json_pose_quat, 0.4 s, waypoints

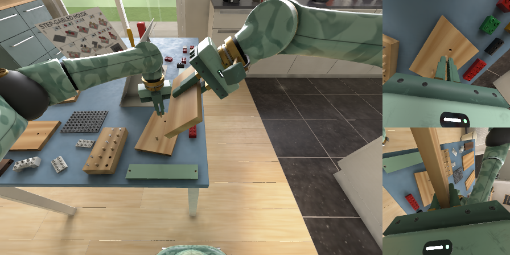R 469 24 268, 0 77 -64, 1 64 77, 15. L 606 122 83, -1 0 -100, 25 -97 -1, 6. Base. Head 0 50. Camera 190 0 482, 64 0 -77, 0 -100 0
{"right": {"position": [0.469, 0.024, 0.268], "rotation": [0.003, -0.004, -0.906, -0.422], "gripper": 0.015}, "left": {"position": [0.606, 0.122, 0.083], "rotation": [0.003, -0.992, -0.124, 0.003], "gripper": 0.006}, "base": [0.000, 0.000, 0.000], "head": [-0.001, 0.874]}

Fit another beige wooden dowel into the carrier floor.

{"right": {"rotation": [0.003, -0.004, -0.906, -0.423], "gripper": 0.000}, "left": {"position": [0.616, 0.115, 0.058], "rotation": [0.002, -0.992, -0.128, -0.001], "gripper": 0.000}}
